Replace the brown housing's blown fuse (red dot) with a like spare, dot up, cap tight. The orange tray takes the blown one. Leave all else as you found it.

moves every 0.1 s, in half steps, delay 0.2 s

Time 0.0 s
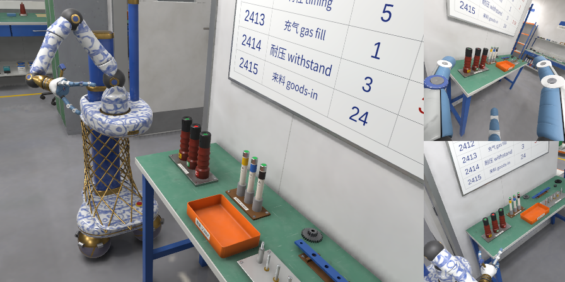C526 R371637623593507463463523410142t500418647i571541647m429541647e346572689

hold
R500498500t500506500i495497500m505497500
R500496500t500512500i490494500m510494500
R500494500t500511500i490494500m510494500
Rt500509499i491495499m509495499
Rt500506500i491495500m509495500
Rt500505500i490495500m510495500
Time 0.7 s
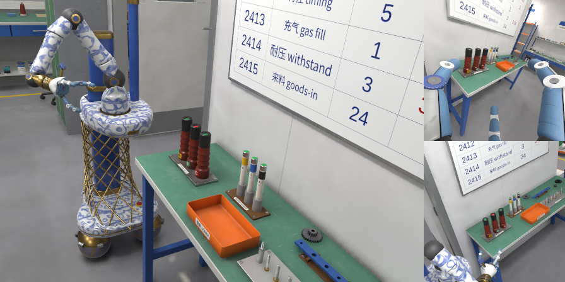C526 R371636623593507463463523410127t500429647i562536647m438536647e346571689

Rt500506500i490494500m510494500
Rt500507500i490494500m510494500
Rt500508500i490494500m510494500
Rt500508500i490494500m510494500
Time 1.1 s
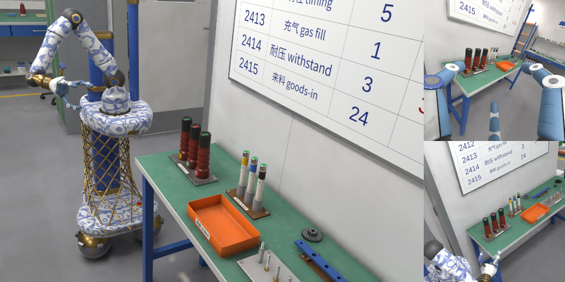C526 R371636623593507463463523410105t500436647i551530647m449530647e346571690

Rt500508500i490494500m510494500
Rt500508500i495497500m505497500
R500494500t500509500i496497500m504497500e500494500
R500478500t500510500i497498500m503498500e500478500
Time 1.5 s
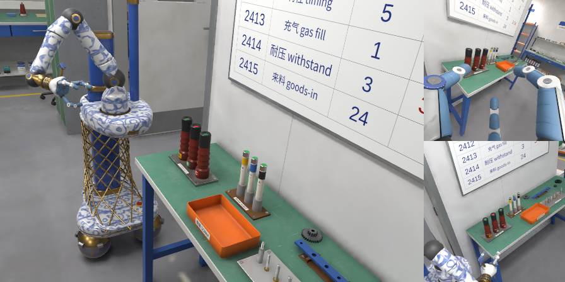C526 R371636623593507463463523410081t500446647i539523647m461523647e346571690

R500462500t500501500e500462500
R500452500t500509498i485492496m515492496e502454502
R500446500t500504500i499500500m501500500e506452504
R500450500t500505500i501501500m499501500e506454502
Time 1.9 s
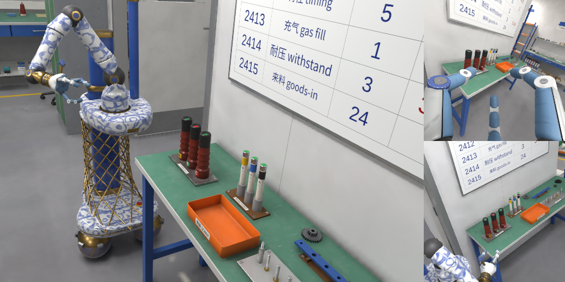C526 R371632623593507463463523410067t500456647i535520647m465520647e346567690

R500458500e500460498
R500466500t500501500e496462498
R500476500e490468497
hold
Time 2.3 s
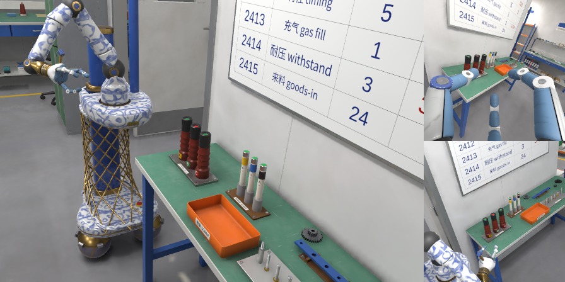C526 R371622623593507463463523410060t500460646i532518646m468519646e347557690

R500498500
hold
hold
hold
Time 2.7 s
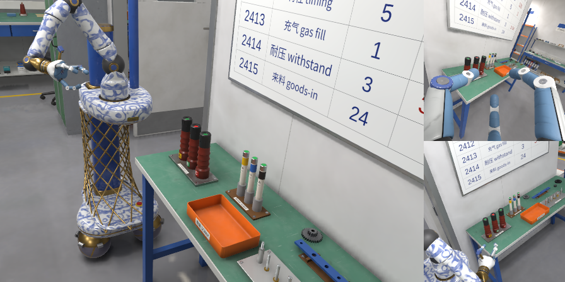C526 R371618623593507463463523410061t500461646i533519646m467519646e346553689

hold
R504500498502500500500
R510504493508498501500
R519508487514496503500
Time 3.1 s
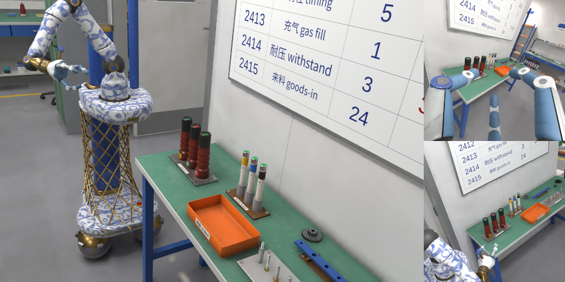C526 R371618623593507463463523410061t500461646i533519646m467519646e346553690

R529510482520496505500
R537514479527494508500e528490478
R544516477533494510500e534488473
R554518470537496511500e540488475
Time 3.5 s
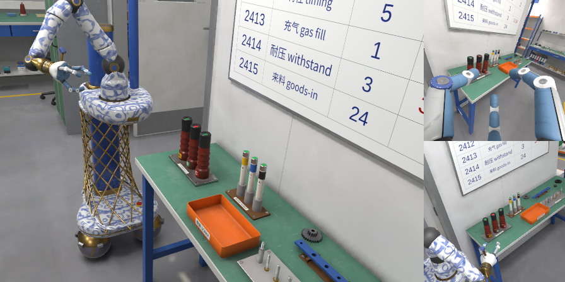C526 R376620620594513467465534413061t500461646i533519646m467519646e348552687

R560518470539498515500e546486477
R568518469541498517500e553486478
R576518468543502519500e557486482
R584514470544506523500e561484490
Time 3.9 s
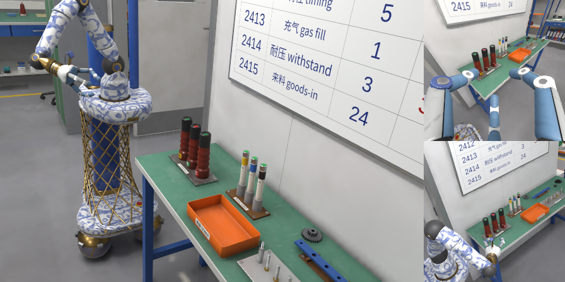C526 R388625614592530477463554424061t500461646i533519646m467519646e356550682

R590508471542510523500e566482495
R596504473540514523500e566484503
R601498477536518523500e567486511
R605490482532522522500e564486521
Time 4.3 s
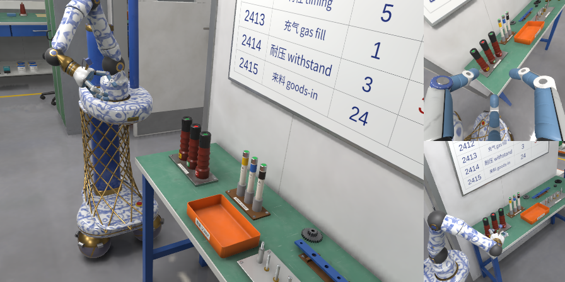C526 R407628608585550486451569446061t500461646i533519646m467519646e369547678

R608488494530524522500e558486530
R597498511528526526500e551488536
R578512528526526530500e541488541
R561522536521528535500e533490542
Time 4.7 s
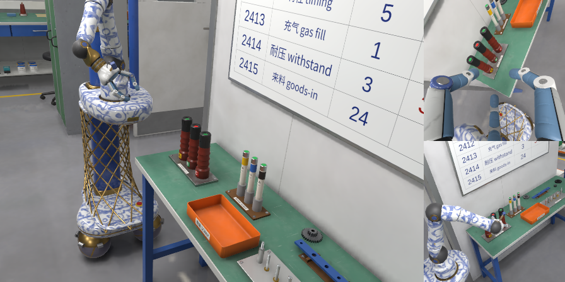C526 R430627605573567489433569473061t500461646i533519646m467519646e383544682

R549520535513530535500e523492544
R546510529504532528500e515492545
R546498523495532520500
R548488521491528513500
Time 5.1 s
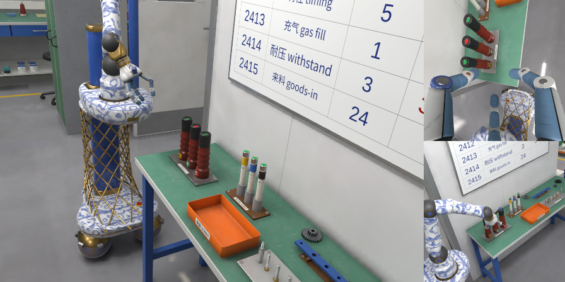C526 R442632612552584485415552498061t500461646i533519646m467519646e390542690

R549480518488526505500
R553474518486524497500
R556470520485520491500e484498525
R556466522487516487500e479500520
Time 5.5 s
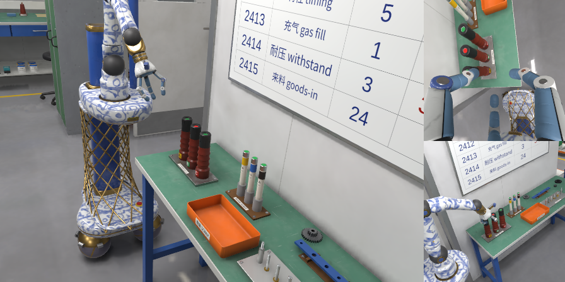C526 R453629616541586469412546513061t500461646i533519646m467519646e391541699

R556466526489512483500e481500515
R552472528491506483500e485500513
R550480532491498487500e489500509
R545488535491494491500e490500507
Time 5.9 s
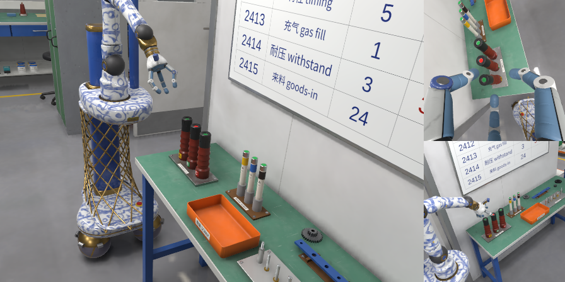C526 R465622621545578457419556517061t500461646i533519646m467519646e387541703

R535494534492492495500
R524498524494492498500
R513500513496494500500
hold
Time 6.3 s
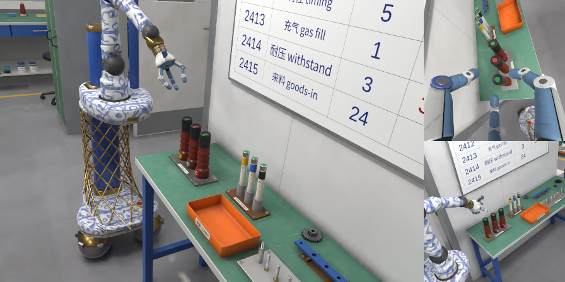C526 R474619627552572454422562510061t500461646i533519646m467519646e385541705

hold
hold
B501497501
B503489505
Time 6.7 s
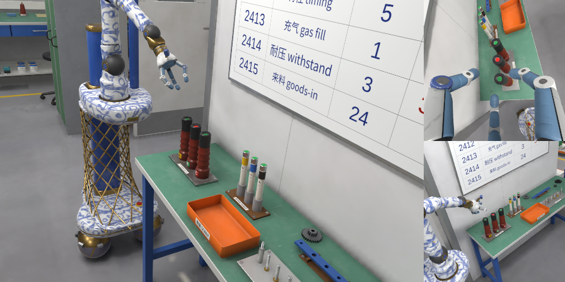C526 R475619628552572454422562508061t500461646i533519646m467519646e385541705

B506477510
B509466515
B511457519
B514449523
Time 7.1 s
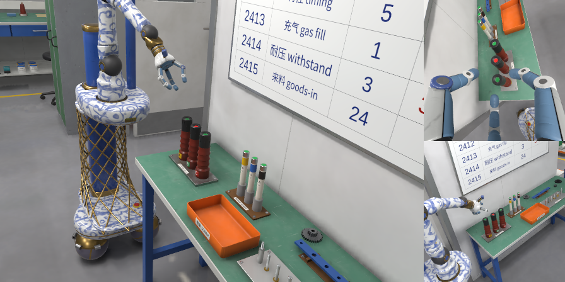C526 R472619626553572455421562506061t500461646i533519646m467519646e382541702

B516443525
B517439527
B517437528
B517438528
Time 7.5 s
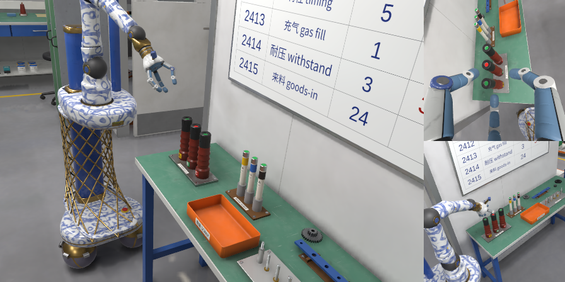C526 R462619615556572459421562501061t500461646i533519646m467519646e368541686

B516440527
B515444525
B514451522
B512459518
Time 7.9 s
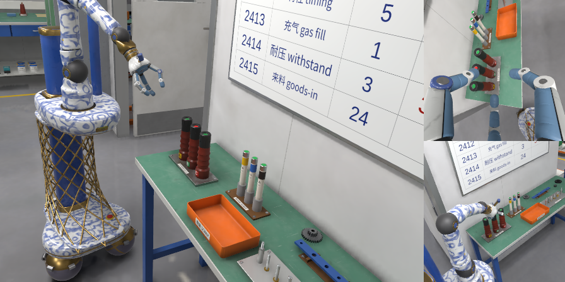C526 R451619602559572464422562494061t500461646i533519646m467519646e352541664

B508469514
B505479509
R500498504 B502490504
B502496503
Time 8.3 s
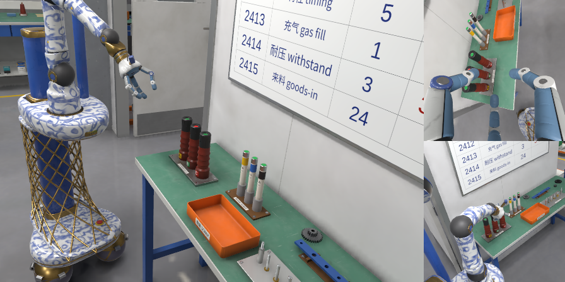C526 R445619593561572467422562490061t500461646i533519646m467519646e342541649

B504495508
B508488515
B511482522
B515477529
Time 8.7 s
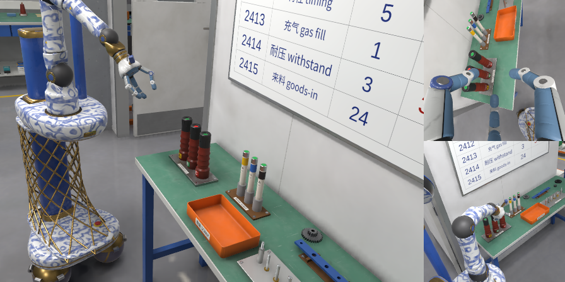C526 R446619593562572468422562488061t500461646i533519646m467519646e340541646

B518473535
B522468541
B525463546
B528459552
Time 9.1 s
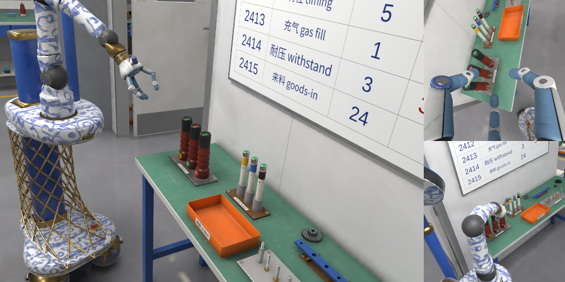C526 R449619591564572474424562481061t500461646i533519646m467519646e339541636

B531456557
B533453562
B535449565
B538447568
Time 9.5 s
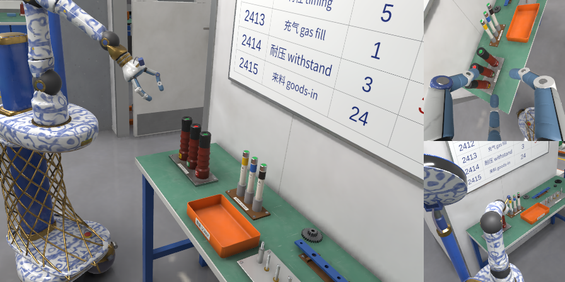C526 R454619589567572484427562471061t500461646i533519646m467519646e339541616

B540445571
B541443574
B542442576
B542441577
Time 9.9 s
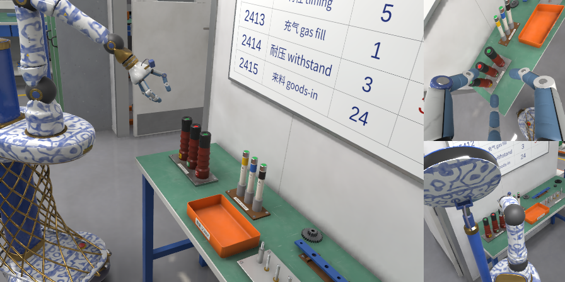C526 R462619587569572500436562455061t500461646i533519646m467519646e343541591

B543441577
B543441577
B542442576
B541443575
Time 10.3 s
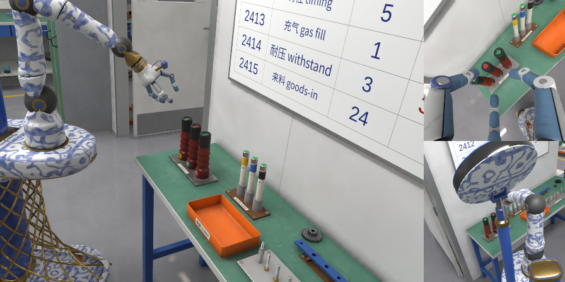C526 R471619588568572516448562441061t500461646i533519646m467519646e355541564

B540444573
B539446570
B536449566
B534452563
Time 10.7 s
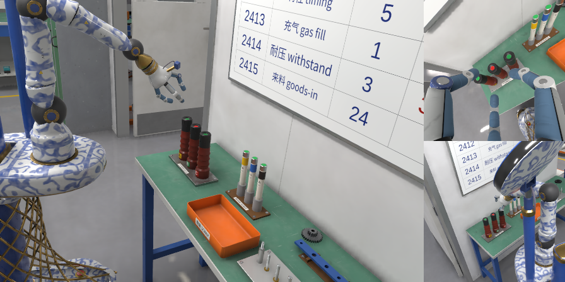C526 R479619591562572531463562431061t500461646i533519646m467519646e371541541

B532454559
B529457554
B526462549
B523467543
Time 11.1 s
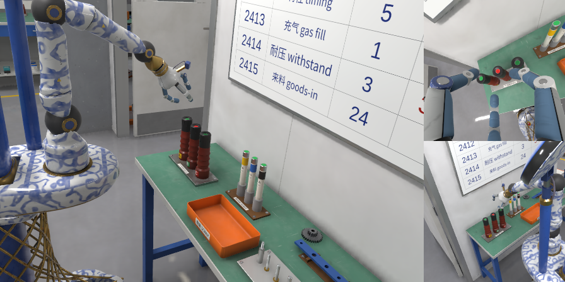C526 R485619594555572542476562425061t500461646i533519646m467519646e389541525

B520471537
B516475531
B513480525
B509486518
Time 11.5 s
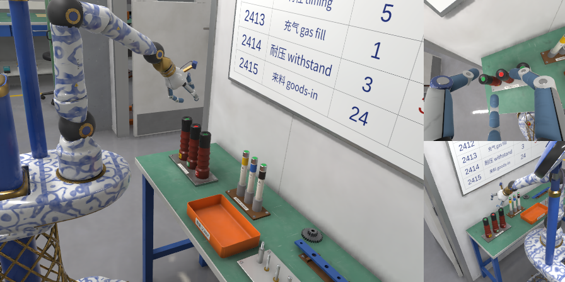C526 R489619597550572548486562423061t500461646i533519646m467519646e403541516

B506491511
hold
hold
hold
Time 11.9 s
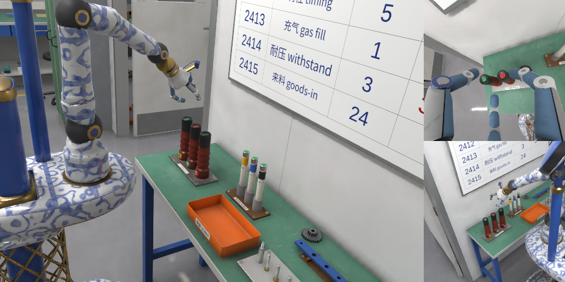C526 R490619599547572551489562422061t500461646i533519646m467519646e410541512

hold
hold
hold
hold
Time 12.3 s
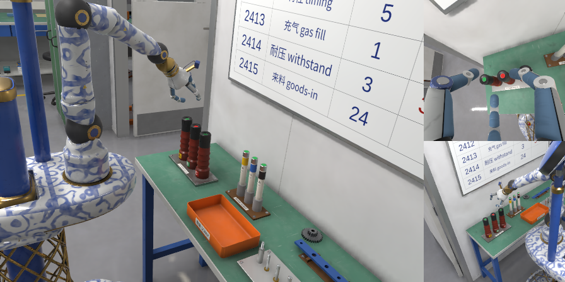C526 R490619599547572551489562422061t500461646i533519646m467519646e410541512

R504508504495504508500
R507518510487506517500
R509526515484508523500
R511528515482510525500
R511530515480510528500
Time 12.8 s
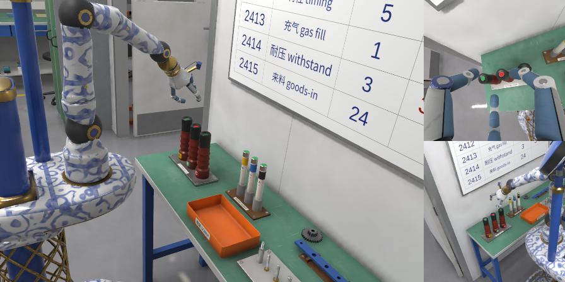C526 R491621599544577546484557420061t500461646i533519646m467519646e413541515

R511530515480510528500
R511530515480512526500
R511528515482514525500
R511528515484518523500
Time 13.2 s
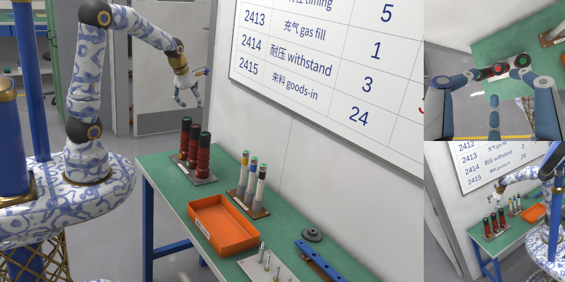C526 R493628602530590531468540414061t500461646i533519646m467519646e422542527

R511528513485522519500
R511528513485524517500
R511526511485526519500e526530558
R511526511487526519500e513534571
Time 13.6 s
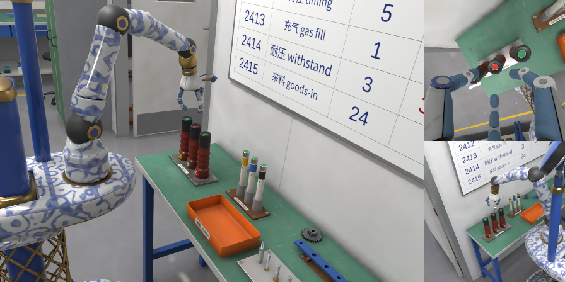C526 R495634605517597518453524415061t500461646i533519646m467519646e432547539

R509524513487524517500e503538574
R507518512489520513500e501536562
R505514508493514509500e501526544
R502506502496508504500e500514522
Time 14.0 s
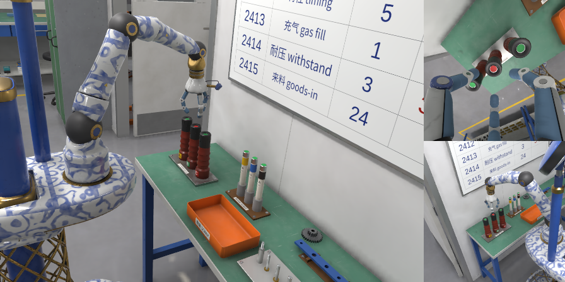C526 R497641607504600504434505425061t500461646i533519646m467519646e436554553

hold
hold
hold
R500526500t500501500i499499500m501499500
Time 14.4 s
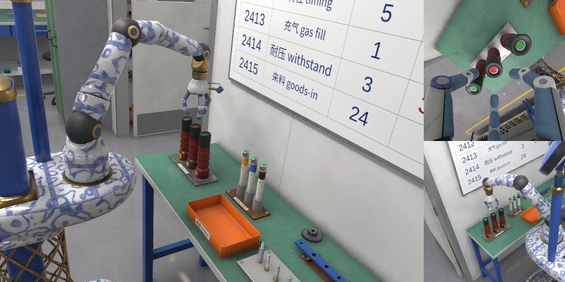C526 R497642608500600500428500430061t500461646i533519646m467519646e436558559

R498550502t500506499i492496498m508496498e499512518
R498558502t500501500i498499500m502499500e496516526
R498558500t500507499i491495498m509495498
R500550500t500501501i500500501m500500501
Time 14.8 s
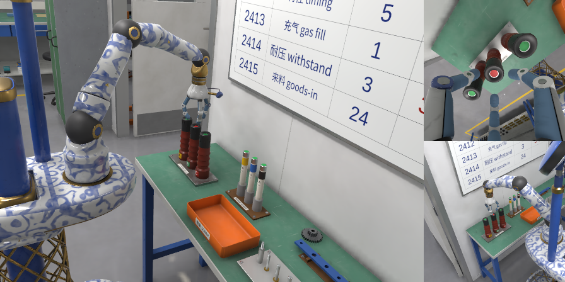C526 R497649609500600500428500430054t500464646i530517646m470517646e436559561

R500540500t500504501i498498501m502498501
R500522500t500503500i498499501m502499501
Rt500505500
Rt500505500i496498500m504498500
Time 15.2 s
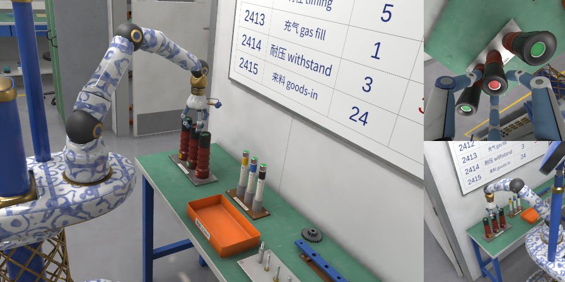C526 R497660609500600500429500430048t500467647i528516646m472516646e437563565

Rt500504500i501500500m504498500
Rt500505498i493496498m507496498
Rt500516493i479488490m520488490
R500500498500492500500t500526487i467481480m531482480
R500500498500454500500t500528486i466480478m533481478
R498498498500416500500
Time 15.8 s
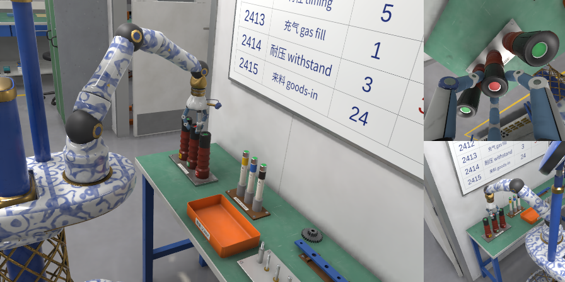C526 R497660609500600500428500430041t500471646i525515646m476514646e437563565

R498498500500396502500i470478480m535484479
R498498500500392502500i471478480m536485478
R498498500500390500500i471478480
R498498500500392500500
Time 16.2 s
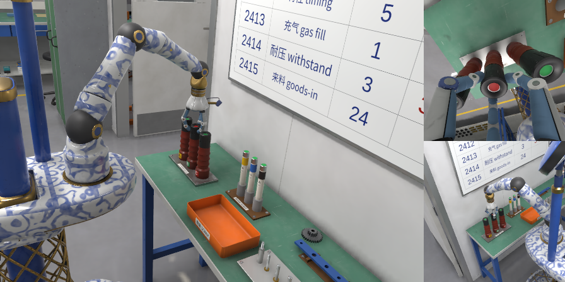C526 R497660609500600500472500404039t500472646i522516645m475512646e439562563

R498498498500392502500
R500498498500394502500
R500498500500394502500
R500498500500394502500
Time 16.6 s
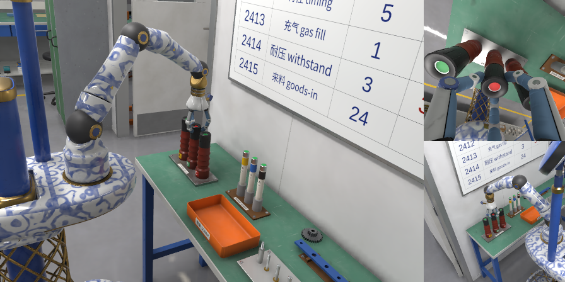C526 R497660609500600500551500414039t500472646i524514646m477514646e443561559

R500498500500392502500
R500498500500392500500i468479479m533482479
R500498500500394500500
R500498500500394502500
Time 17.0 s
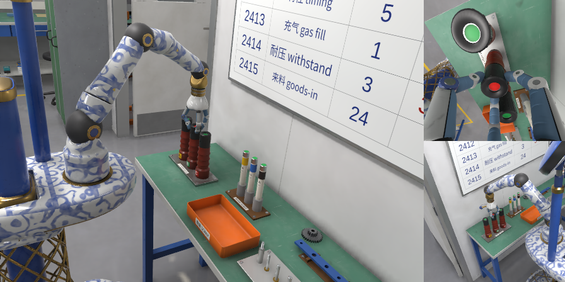C526 R497660608500600500597500477039t500472646i524514646m477514646e447561555

R500498502500394502500
R500498502500394502500
R498498502500392502500
R498498502500394500500
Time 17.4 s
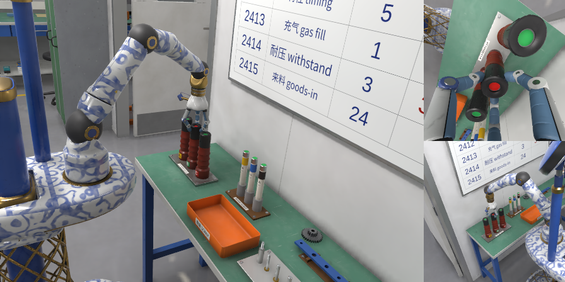C526 R497660608500600500584500554039t500472646i524514646m476513646e451561552

R498498502500394500500
R498498502498394500500
R498498502498394500500
R498498502500392502500
